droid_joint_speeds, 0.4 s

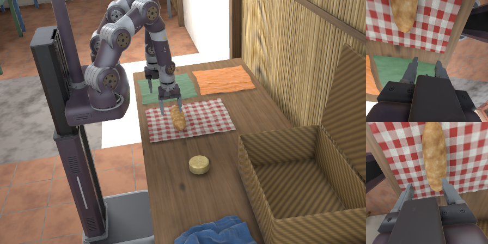R joints -33 34 22 115 2 8 -58, 328 -16 92, 0 1 -100, 100 -1 0, 73. L joints -6 36 6 145 1 -7 -87, 283 169 115, -1 0 -100, -100 2 1, 45. Torso joints 765. Base. Camera 181 -1540 1011, 11 83 -54, 98 -18 -8

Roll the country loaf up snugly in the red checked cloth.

[0.11, -0.42, 0.56, 0.14, 0.24, -0.27, -0.35, 0.28, -0.21, 0.23, 0.20, -0.04, -0.01, -0.40, 0.22, 0.52, 0.000, 0.000, 0.000, 0.000]
